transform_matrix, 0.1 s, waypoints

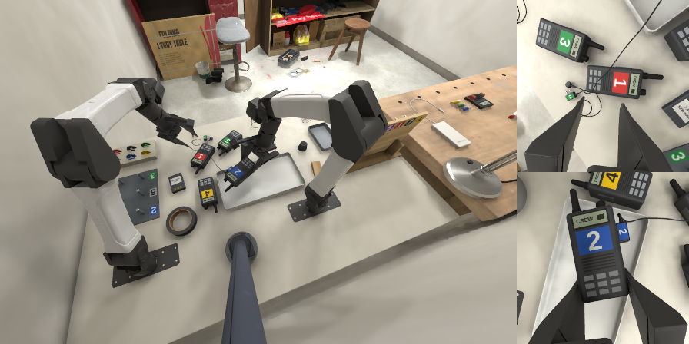R 256 -103 892, -14 37 -92, 90 43 4, 58. L 431 72 909, 4 -33 -94, -66 70 -27, 51. Camera -95 -22 1430, 49 -17 -85, -33 -94 0
right matrix: -0.413 0.900 -0.138 0.256 0.822 0.434 0.368 -0.103 0.391 0.038 -0.919 0.892; gripper: 0.058
left matrix: -0.751 -0.659 0.040 0.431 -0.633 0.702 -0.326 0.072 0.187 -0.271 -0.944 0.909; gripper: 0.051

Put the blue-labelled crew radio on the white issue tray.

right matrix: -0.409 0.899 -0.156 0.244 0.824 0.437 0.361 -0.110 0.392 0.019 -0.920 0.842; gripper: 0.048
left matrix: -0.551 -0.834 0.035 0.459 -0.777 0.497 -0.387 0.062 0.305 -0.240 -0.922 0.899
